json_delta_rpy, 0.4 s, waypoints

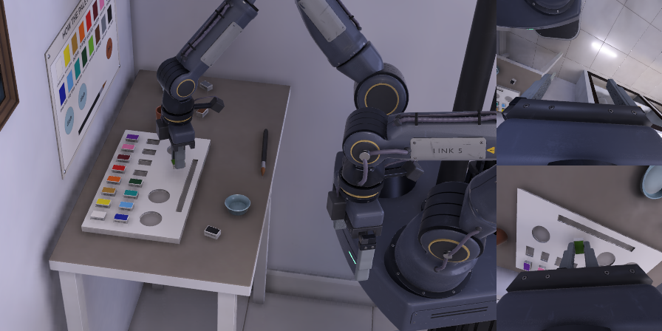R 477 -299 58, 1 -6 -100, -13 99 -6, 18. L 261 241 270, 0 0 -100, 0 100 0, 110. Base. Camera 643 1154 1209, -17 -76 -62, -98 20 3

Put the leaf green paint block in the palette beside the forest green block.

{"right": {"position": {"x": 82.5, "y": -17.7, "z": -10.8}, "rotation": {"roll": -3.7, "pitch": -5.1, "yaw": -24.9}, "grip": 0.00}, "left": {"position": {"x": 0.0, "y": 0.0, "z": -0.1}, "rotation": {"roll": -0.1, "pitch": 0.0, "yaw": 0.0}}, "base": {"forward": -0.1, "left": 0.0, "turn_left": 0.0}}
